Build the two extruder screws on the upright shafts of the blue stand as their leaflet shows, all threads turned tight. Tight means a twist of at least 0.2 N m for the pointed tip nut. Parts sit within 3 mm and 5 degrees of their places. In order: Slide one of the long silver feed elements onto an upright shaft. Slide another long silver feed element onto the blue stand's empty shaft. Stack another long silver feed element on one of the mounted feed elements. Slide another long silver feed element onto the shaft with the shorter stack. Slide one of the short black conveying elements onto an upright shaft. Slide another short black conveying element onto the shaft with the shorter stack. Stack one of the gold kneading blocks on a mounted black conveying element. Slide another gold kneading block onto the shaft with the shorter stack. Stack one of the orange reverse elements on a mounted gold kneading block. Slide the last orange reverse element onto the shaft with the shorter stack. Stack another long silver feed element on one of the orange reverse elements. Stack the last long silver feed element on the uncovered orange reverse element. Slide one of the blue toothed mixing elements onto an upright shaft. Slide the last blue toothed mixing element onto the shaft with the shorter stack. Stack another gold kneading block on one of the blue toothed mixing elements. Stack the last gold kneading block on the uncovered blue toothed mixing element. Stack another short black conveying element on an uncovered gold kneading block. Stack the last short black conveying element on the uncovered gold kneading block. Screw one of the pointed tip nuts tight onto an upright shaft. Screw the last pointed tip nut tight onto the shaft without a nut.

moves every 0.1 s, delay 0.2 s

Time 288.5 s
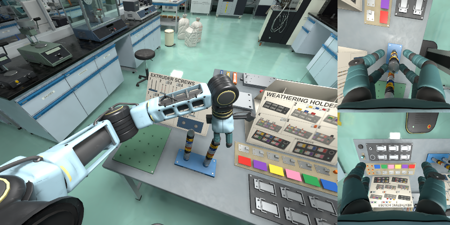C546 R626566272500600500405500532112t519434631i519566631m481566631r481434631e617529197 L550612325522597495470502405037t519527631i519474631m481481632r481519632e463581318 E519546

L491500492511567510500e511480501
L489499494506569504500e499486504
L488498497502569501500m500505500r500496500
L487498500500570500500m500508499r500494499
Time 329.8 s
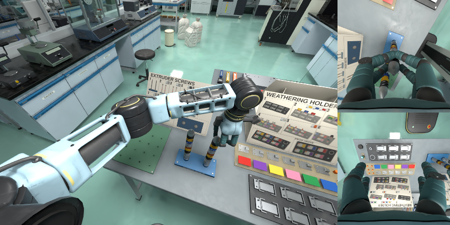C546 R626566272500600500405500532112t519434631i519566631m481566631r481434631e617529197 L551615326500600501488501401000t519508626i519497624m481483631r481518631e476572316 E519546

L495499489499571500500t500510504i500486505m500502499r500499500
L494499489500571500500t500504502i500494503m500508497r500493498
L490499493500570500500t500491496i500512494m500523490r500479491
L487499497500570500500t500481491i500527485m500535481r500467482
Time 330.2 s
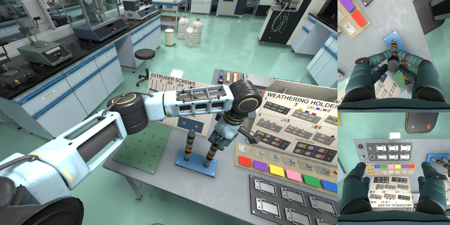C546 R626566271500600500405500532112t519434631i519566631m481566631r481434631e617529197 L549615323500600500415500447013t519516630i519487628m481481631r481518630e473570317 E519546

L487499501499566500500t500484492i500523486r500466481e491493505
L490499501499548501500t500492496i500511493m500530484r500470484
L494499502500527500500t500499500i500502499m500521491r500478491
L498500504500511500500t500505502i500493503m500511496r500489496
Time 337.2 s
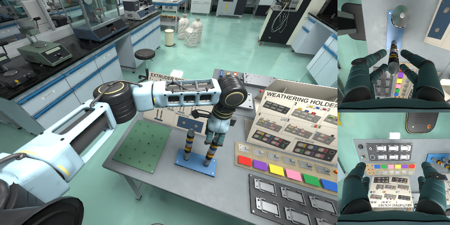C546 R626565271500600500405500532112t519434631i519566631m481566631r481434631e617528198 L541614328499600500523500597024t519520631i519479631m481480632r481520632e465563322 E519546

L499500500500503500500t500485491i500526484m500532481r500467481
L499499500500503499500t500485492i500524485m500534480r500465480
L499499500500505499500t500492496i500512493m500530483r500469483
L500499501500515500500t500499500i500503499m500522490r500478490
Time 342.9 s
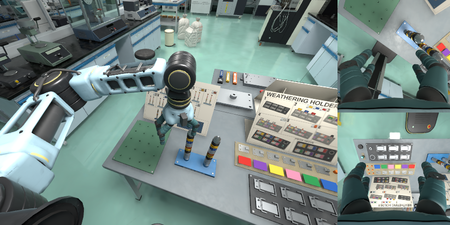C546 R626566272500600500405500532112t519434631i519566631m481566631r481434631e617529197 L507596321500600500595500531089t519553631i519447631m481447631r481553631e432557324 E519546

hold
hold
hold
hold
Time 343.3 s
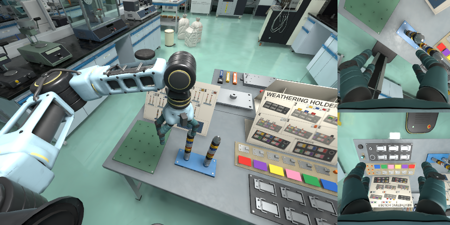C546 R626566272500600500405500532112t519434631i519566631m481566631r481434631e617529198 L507596321500600500595500531089t519553631i519447631m481447631r481553631e432557324 E519546

hold
hold
hold
hold
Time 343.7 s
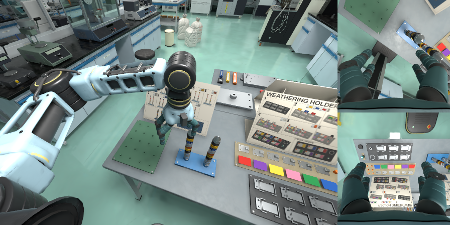C546 R626566272500600500405500532112t519434631i519566631m481566631r481434631e617529198 L507596321500600500595500531089t519553631i519447631m481447631r481553631e432557324 E519546

done
